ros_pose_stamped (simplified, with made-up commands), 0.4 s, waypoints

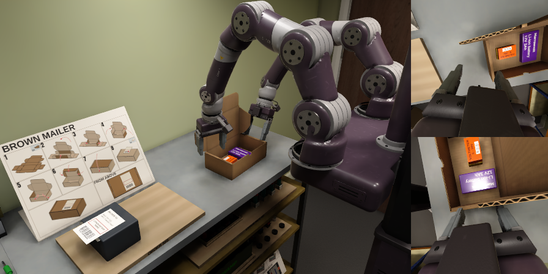R 481 -111 79, -3 42 -91, 100 6 0, 73. L 461 163 133, 13 -9 -99, -33 -94 4, 76. Base. Camera -253 846 682, 66 -60 -46, -69 -73 -3
right_pose: {position: {x: 0.4805, y: -0.1110, z: 0.0789}, orientation: {x: -0.670, y: -0.711, z: -0.147, w: 0.157}}
right_gripper: {position: 0.0735}
left_pose: {position: {x: 0.4608, y: 0.1632, z: 0.1327}, orientation: {x: 0.983, y: -0.168, z: 0.073, w: 0.035}}
left_gripper: {position: 0.0760}
base: {forward: 0.0000, left: 0.0000, turn_left: 0.000}

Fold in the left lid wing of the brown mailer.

right_pose: {position: {x: 0.4790, y: -0.1096, z: 0.0709}, orientation: {x: -0.671, y: -0.711, z: -0.145, w: 0.154}}
left_pose: {position: {x: 0.5011, y: 0.2351, z: 0.1327}, orientation: {x: 0.932, y: -0.331, z: 0.132, w: 0.062}}
left_gripper: {position: 0.0730}
base: {forward: 0.0003, left: 0.0001, turn_left: 0.000}
